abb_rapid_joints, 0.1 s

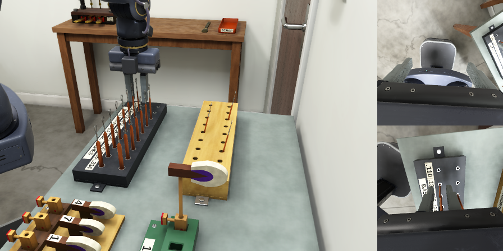R joints 22 18 17 114 -33 51 154, 396 -286 69, 1 0 -100, 65 -76 0, 24. L joints -42 24 2 83 -15 88 46, 377 -5 286, 0 0 -100, 0 -100 0, 110. Torso joints 468. Camera 23 -953 417, 54 68 -50, 78 -63 0
T_ROB_R: MoveAbsJ [22.2,17.9,16.7,113.8,-32.5,50.9,154.0], vmax, fine, tool0;
T_ROB_R: g_MoveTo 23.7;
T_ROB_L: MoveAbsJ [-42.3,23.7,1.6,82.6,-15.0,88.0,46.3], vmax, fine, tool0;
T_ROB_L: g_MoveTo 110.0;
Set_torso [467.7];

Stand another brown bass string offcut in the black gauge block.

T_ROB_R: MoveAbsJ [22.1,17.1,16.9,113.4,-31.9,51.9,153.5], vmax, fine, tool0;
